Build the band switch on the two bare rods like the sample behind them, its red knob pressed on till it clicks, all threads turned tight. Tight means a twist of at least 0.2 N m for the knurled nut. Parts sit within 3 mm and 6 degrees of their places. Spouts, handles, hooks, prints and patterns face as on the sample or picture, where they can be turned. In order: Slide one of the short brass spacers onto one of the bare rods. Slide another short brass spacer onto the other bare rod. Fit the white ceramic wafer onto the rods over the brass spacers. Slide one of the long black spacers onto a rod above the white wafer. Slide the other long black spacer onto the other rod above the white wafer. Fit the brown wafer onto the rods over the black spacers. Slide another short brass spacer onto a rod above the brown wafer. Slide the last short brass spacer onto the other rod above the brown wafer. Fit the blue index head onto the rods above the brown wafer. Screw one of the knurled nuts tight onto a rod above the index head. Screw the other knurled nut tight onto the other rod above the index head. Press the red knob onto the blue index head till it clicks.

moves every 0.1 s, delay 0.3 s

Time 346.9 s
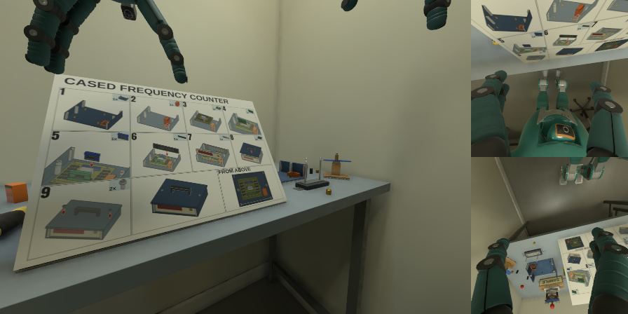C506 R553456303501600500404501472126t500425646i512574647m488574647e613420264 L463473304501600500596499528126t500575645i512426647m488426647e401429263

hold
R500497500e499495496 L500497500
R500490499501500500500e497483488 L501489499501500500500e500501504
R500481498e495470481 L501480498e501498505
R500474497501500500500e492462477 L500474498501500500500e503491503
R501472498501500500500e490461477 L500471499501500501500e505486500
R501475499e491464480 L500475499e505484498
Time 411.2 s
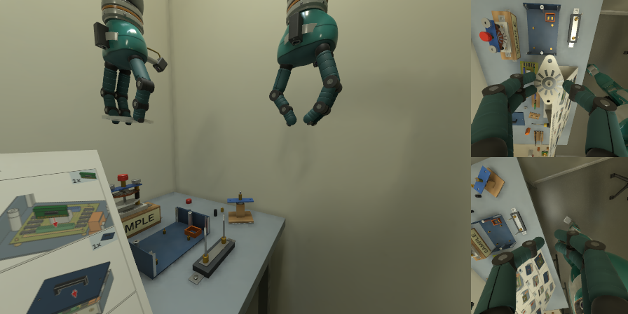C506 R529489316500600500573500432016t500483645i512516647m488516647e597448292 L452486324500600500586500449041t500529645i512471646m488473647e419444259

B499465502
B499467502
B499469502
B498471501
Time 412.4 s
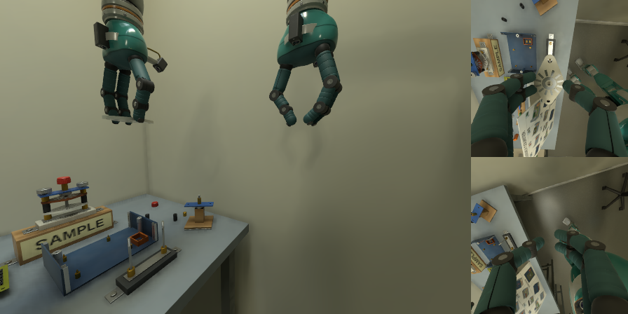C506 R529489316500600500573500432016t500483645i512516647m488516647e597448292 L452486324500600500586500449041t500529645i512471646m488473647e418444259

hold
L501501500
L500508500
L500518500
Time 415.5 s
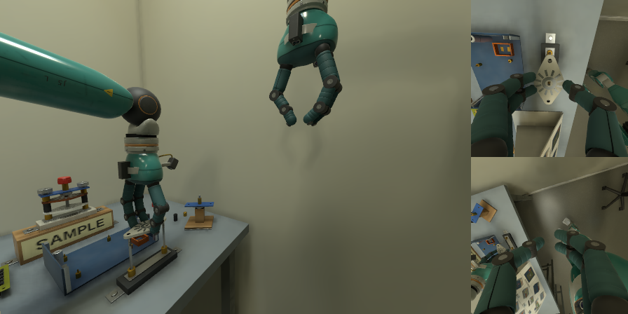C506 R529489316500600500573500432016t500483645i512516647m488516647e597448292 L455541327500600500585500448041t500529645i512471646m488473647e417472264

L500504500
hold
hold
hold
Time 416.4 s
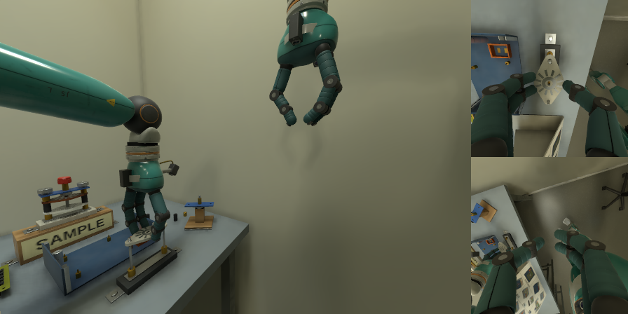C506 R529489316500600500573500432016t500483645i512516647m488516647e597448292 L455546328500600500585500448041t500529645i512471646m488473647e417475264

L500518500
L500513500
L501508500
hold
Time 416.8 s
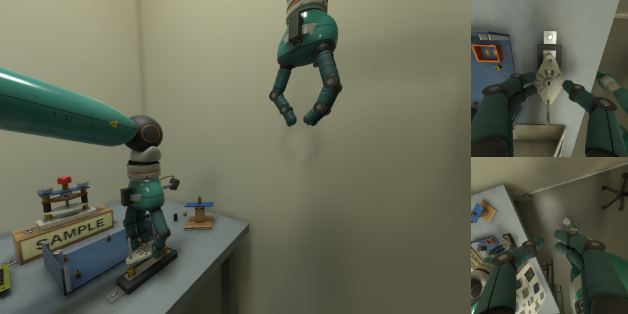C506 R529489316500600500573500432016t500483645i512516647m488516647e597448292 L455555328500600500585500447041t500529645i512471646m488473647e418480265

L500501500
hold
hold
L500500500t500491498i500506499m500507498
L500499500t500497500i500502500m500502500
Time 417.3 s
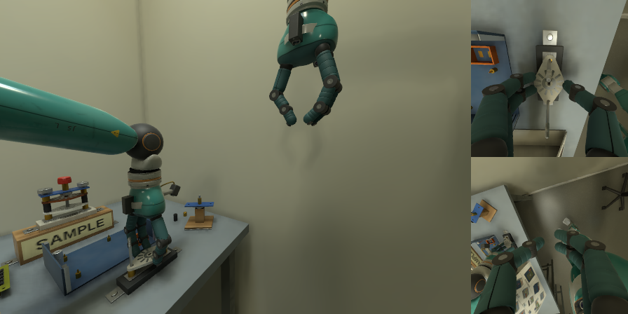C506 R529489316500600500573500432016t500483645i512516647m488516647e597448292 L455557328500600500585500447041t500530645i512471646m488473646e418482265

Lt500501500i500499500m500499500
L500497500t500502500i500498500m500498500
L500492500t500503500i500497500m500497500
L500486500t500504500i500496500m500496500
L500477500t500505500i500495500m500494500
L500469500
L500465501m500496500
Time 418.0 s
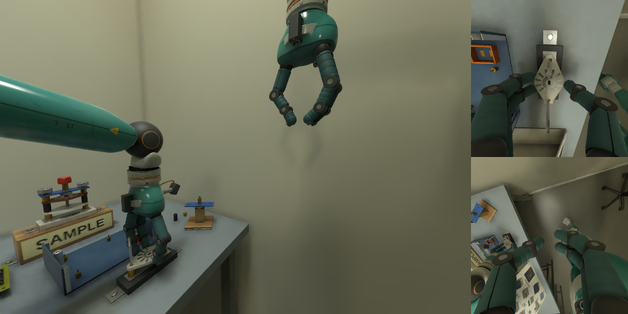C506 R529489316500600500573500432016t500483645i512516647m488516647e597448292 L455555328500600500585500447046t500532645i512469647m488470647e418479265

L500467500
L500474500
L500483500
L500492500
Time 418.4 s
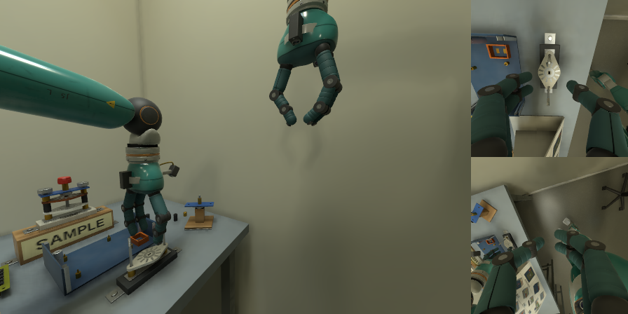C506 R529489316500600500573500432016t500483645i512516647m488516647e597448292 L455541328500600500585500447055t500536645i512465647m488465647e416472264

Le502495500
hold
hold
hold
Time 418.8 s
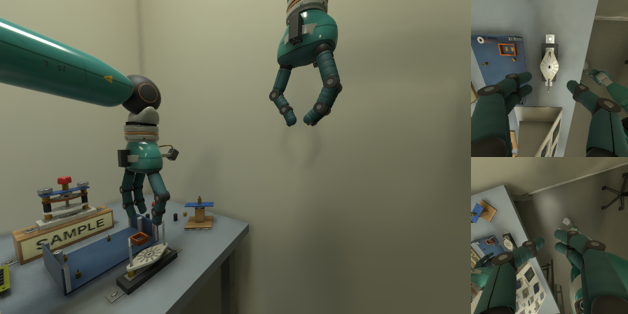C506 R529489316500600500573500432016t500483645i512516647m488516647e597448292 L455535328500600500585500447055t500537645i512465647m488464647e416469264

hold
hold
L499500500
hold
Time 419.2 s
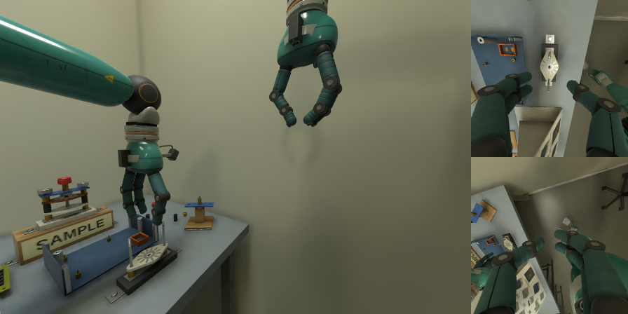C506 R529489316500600500573500432016t500483645i512516647m488516647e597448292 L455535328500600500585500447055t500537645i512465647m488464647e417469264

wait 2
L500492500
L500483500500499500500
L500471500500498500500
L500463500500497500500
L500459501500497500500
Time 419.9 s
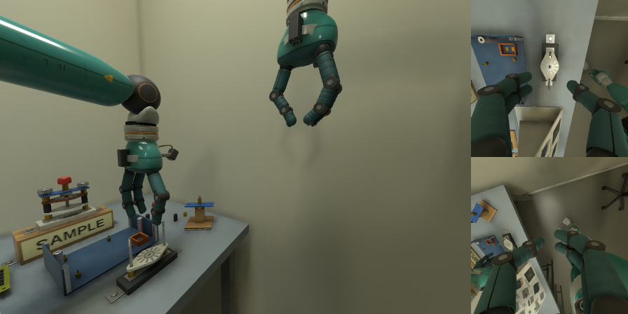C506 R529489316500600500573500432016t500483645i512516647m488516647e597448292 L455533328500600500585500447055t500537645i512465647m488464647e416467264

L500458500500497500500
L500457500500496500500
L498458498499495500500
L495460493499494500500
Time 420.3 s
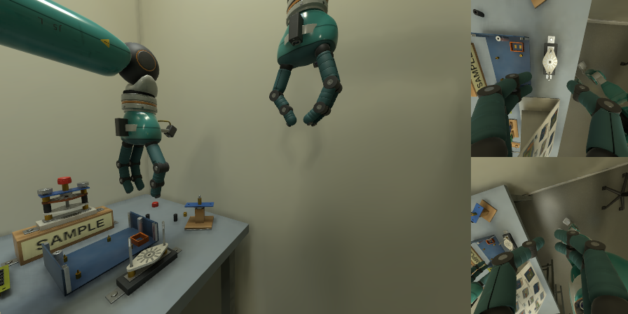C506 R529489316500600500573500432016t500483645i512516647m488516647e597448292 L455517328500600500587500451055t500537645i512465647m488464647e417458263

L491462487500494500500
L485467478500493500500
L479474468500493500500
L475485461500493500500
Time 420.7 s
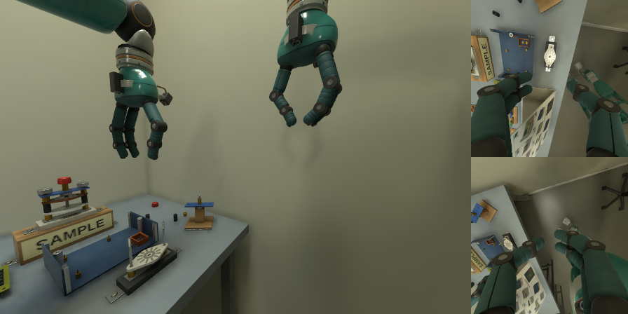C506 R529489316500600500573500432016t500483645i512516647m488516647e597448292 L454499325500600500591500458055t500537645i512465647m488464647e417450260

L472493457499493500500
L471498455499494500500e460494462
L471500456499495500500
L473500458499496500500
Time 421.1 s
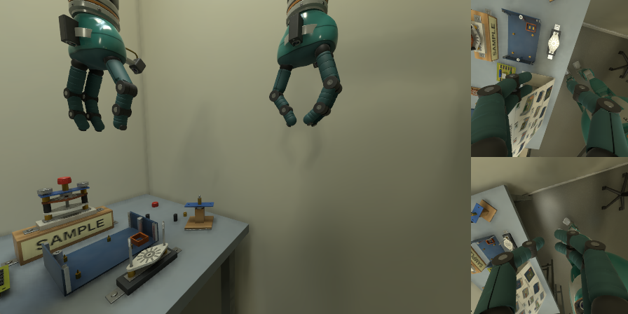C506 R529489316500600500573500432016t500483645i512516647m488516647e597448292 L444489311500600500595500467055t500537645i512465647m488464647e401445248

L476500463499497500500
L482500472499498500500
L488500483
L495500492500499500500
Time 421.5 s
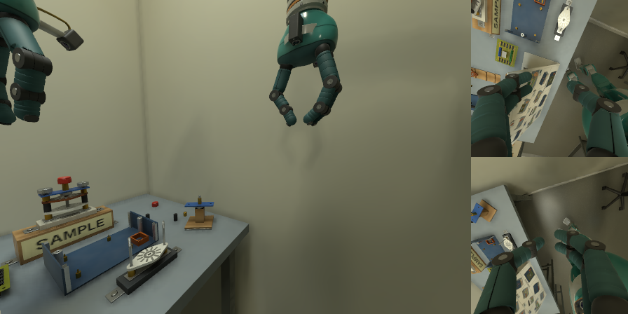C506 R529489316500600500573500432016t500483645i512516647m488516647e597448292 L432489292500600500597500474055t500537645i512465647m488464647e387443231

hold
L500500500
hold
B500501501
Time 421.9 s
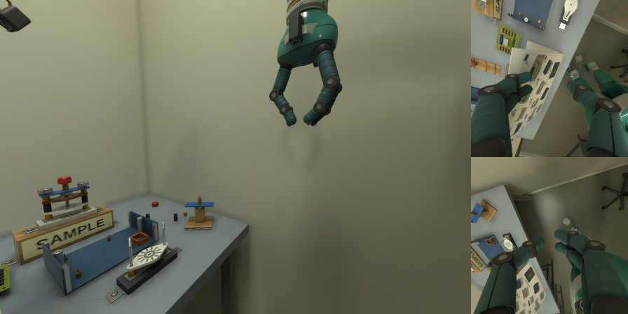C506 R529489316500600500573500432016t500483645i512516647m488516647e597448292 L427489286500600500597500476055t500537645i512464647m488464647e383444226

B502503506
B505508517
B509515530
B513521541
B516525551
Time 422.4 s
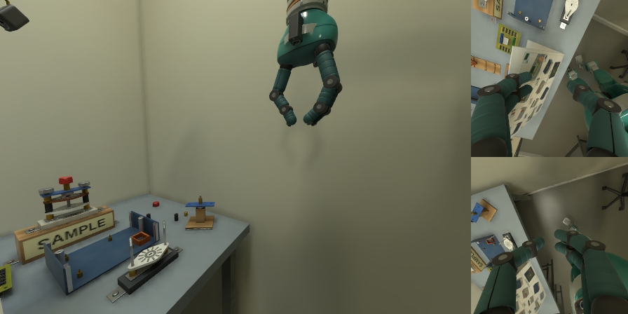C506 R529489316500600500573500432016t500483645i512516647m488516647e595448294 L427488286500600500597500476055t500537645i512465647m488464647e382444225

B518529560
B520533567
B521535571
B521537574
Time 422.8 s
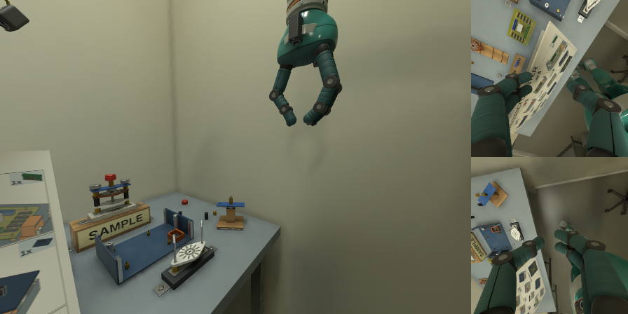C506 R529489316500600500573500432016t500483645i512516647m488516647e593448295 L427489286500600500597500476055t500537645i512465647m488464647e381444224

B521537574
B521536572
B520534569
B518531563
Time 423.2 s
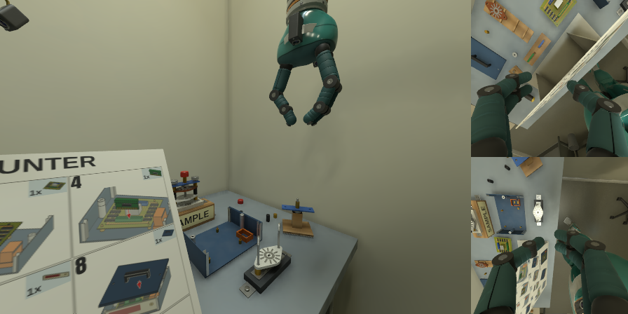C506 R529489316500600500573500432016t500483645i512516647m488516647e592448295 L427489286500600500597500476055t500537645i512464647m488464647e381444223

B516527555
B513522546
B510517536
B507511524
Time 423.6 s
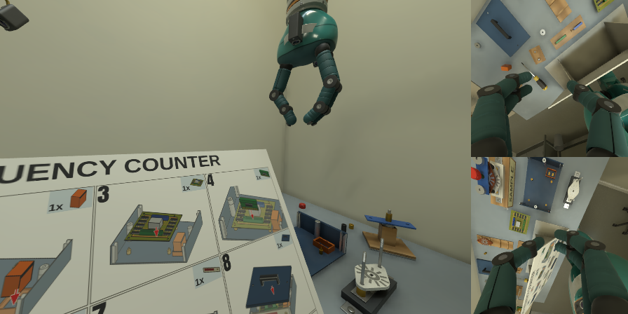C506 R529489316500600500573499432016t500483645i512516647m488516647e594448294 L427489286500600500597500476055t500537645i512464647m488464647e382444224

B504505511
hold
hold
hold
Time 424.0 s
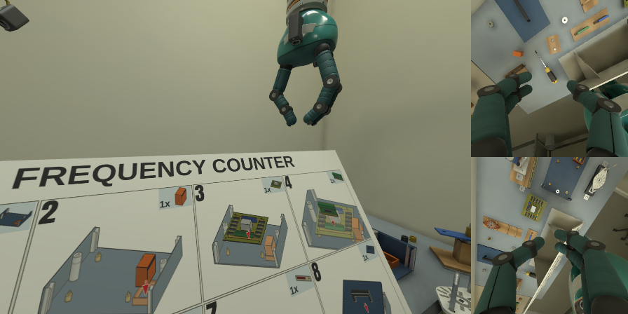C506 R529489316500600500573499432016t500483645i512516647m488516647e597448292 L427489286500600500597500476055t500537645i512464647m488464647e384444226

hold
hold
hold
hold
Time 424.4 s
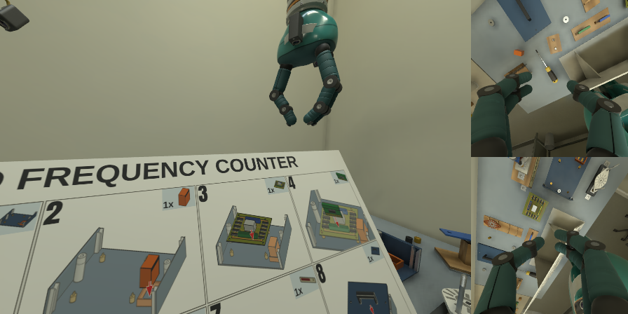C506 R529489316500600500573500432016t500483645i512516647m488516647e597448292 L427489286500600500597500476055t500537645i512464647m488464647e383444226

R507504502500501500500t500498500i500502500m500502500
R514509505500503500500t500497500i500503500m500503500
R523516508500506500500
R531520511500509500500
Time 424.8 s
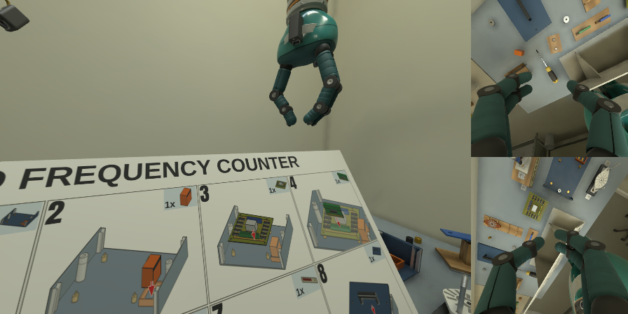C506 R529489316500600500573500432016t500483645i512516647m488516647e598448292 L427489286500600500597500476055t500537645i512464647m488464647e384444226

R538524513500512500500
R541526514500515500500
R542528514500517500500
R542528514500518500500
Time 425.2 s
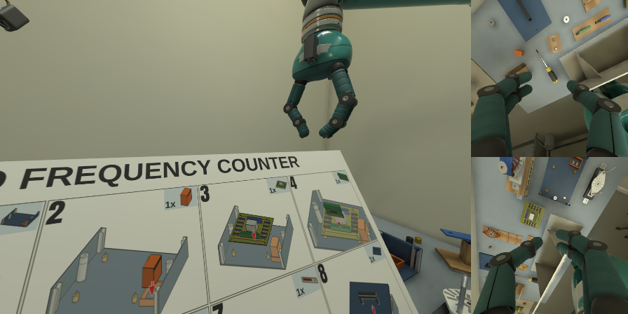C506 R540496320500600500566500425021t500480645i512518647m488519647e608452287 L427489286500600500597500476055t500537645i512464647m488464647e384444226

R542527514500519500500
R542527514501520500500
R542528515501521499500
R542528515500521499500
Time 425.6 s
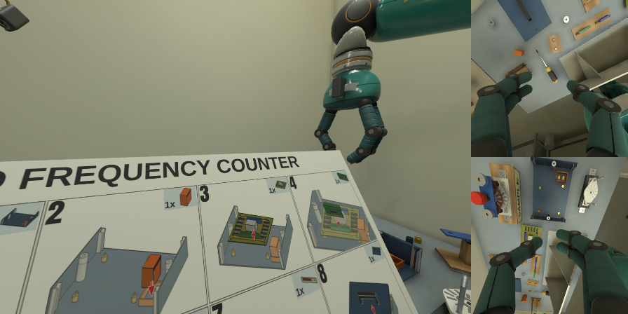C506 R559508326500600499544500410021t500480645i512518647m488519647e618456279 L427489286500600500597500476055t500537645i512464647m488464647e383444226

R542527515500521500500
R542527514500521500500e508502491
R542527514500521500500
R542527514501520500500
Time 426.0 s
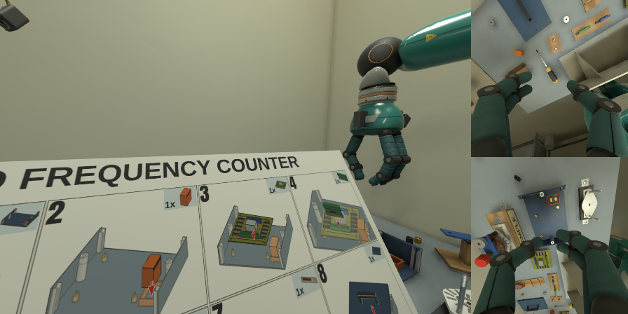C506 R577521332500600500514500401021t500480645i512519647m488519647e624459274 L427489286500600500597500476055t500537645i512464647m488464647e384444226

R542528514501519500500
R542528514500519500500
R541527514500517499500
R540528514501515499500
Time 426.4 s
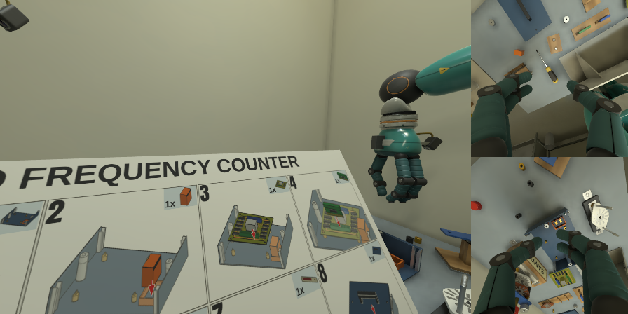C506 R596533338500600500483500402021t500480645i512519647m488519647e626461272 L427489286500600500597500476055t500537645i512464647m488464647e384444226

R532532511501513500500
R523533508500510500500
R512528505500506499500
R504519502
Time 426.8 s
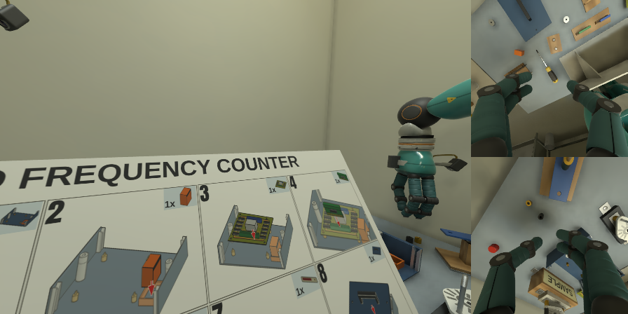C506 R614545344500600500459500409021t500480645i512519647m488519647e626467274 L427489286500600500597500476055t500537645i512464647m488464647e383444226

R500509500
hold
R500501499
hold
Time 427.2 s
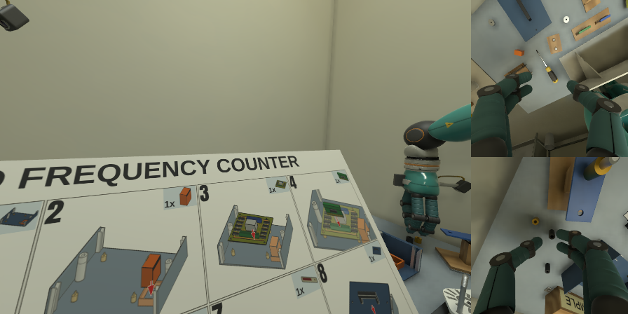C506 R618556346500600500452500412021t500480645i512519647m488519647e624471276 L427489286500600500597500476055t500537645i512464647m488464647e383444226

R500500500
hold
hold
hold
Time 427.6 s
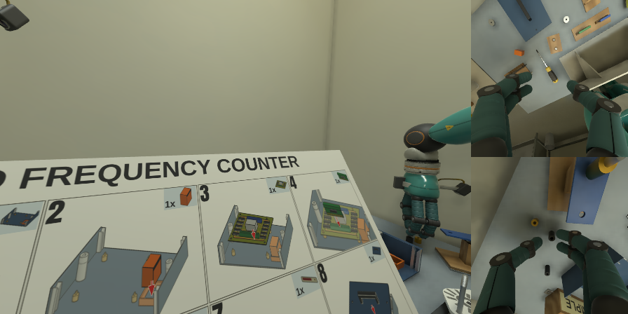C506 R618556346501600500452500412021t500480645i512519647m488519647e625471276 L427489286500600500597500476055t500537645i512464647m488464647e384444226

R498505501
R497511501500501501500
R497514501
R499514501
R499513500
R500511499
